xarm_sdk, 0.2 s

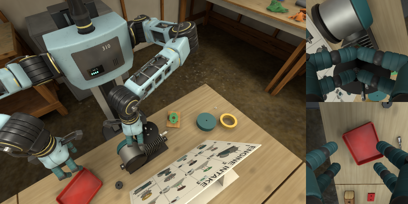R 411 -265 216, 0 0 -100, 100 0 0, 54, tips 18 -35 131, 19 35 131, -19 34 131, -19 -35 131. L 436 -33 182, -1 0 -100, -89 46 1, 0, tips 19 6 108, 19 -6 108, -19 -9 109, -19 8 109. Base. Camera 706 -87 723, -54 28 -79, 54 84 -7
right.set_servo_cartesian([410.7, -264.5, 216.1, 179.8, -0.3, 90.1])
right.set_gripper_position(408)
right.move_thumb(18.4, -34.9, 131.0)
right.move_index(18.6, 34.9, 131.1)
right.move_middle(-18.6, 34.5, 131.2)
right.move_ring(-18.6, -34.7, 131.1)
left.set_servo_cartesian([436.5, -32.6, 181.5, 179.6, 0.1, -117.1])
left.set_gripper_position(0)
left.move_thumb(18.6, 6.4, 107.8)
left.move_index(18.6, -6.4, 107.6)
left.move_middle(-18.6, -9.0, 108.9)
left.move_ring(-18.6, 7.6, 108.7)
base.move(0.0, 0.0, 0.0)

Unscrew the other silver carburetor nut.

right.set_servo_cartesian([411.0, -264.1, 216.1, 179.8, -0.3, 90.1])
right.set_gripper_position(410)
right.move_thumb(18.3, -35.1, 131.0)
right.move_index(18.6, 35.3, 131.2)
right.move_middle(-18.6, 34.9, 131.2)
right.move_ring(-18.6, -35.1, 131.2)
left.set_servo_cartesian([449.0, -33.5, 181.0, 179.5, 0.1, -78.6])
left.move_thumb(18.6, 5.4, 107.8)
left.move_index(18.6, -5.4, 107.6)
left.move_middle(-18.6, -5.0, 107.9)
left.move_ring(-18.6, 4.6, 107.7)
base.move(0.1, 0.0, 0.0)
